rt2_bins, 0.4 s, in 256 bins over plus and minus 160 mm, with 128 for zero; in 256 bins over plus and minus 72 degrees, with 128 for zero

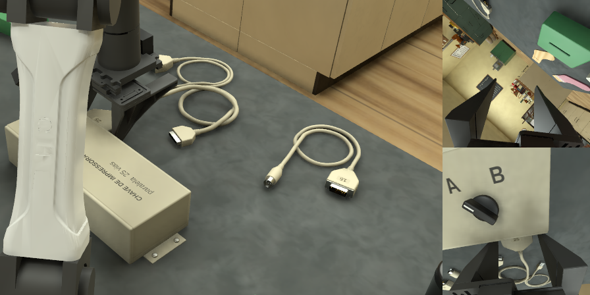R 291 -29 29, 6 1 -100, -11 99 1, 75. L 354 305 130, 91 -21 -37, -1 86 -52, 75. Camera -89 -643 574, 56 55 -62, 75 -65 10

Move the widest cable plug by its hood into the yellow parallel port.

0 131 129 172 129 121 128 1 128 128 128 128 128 128 0
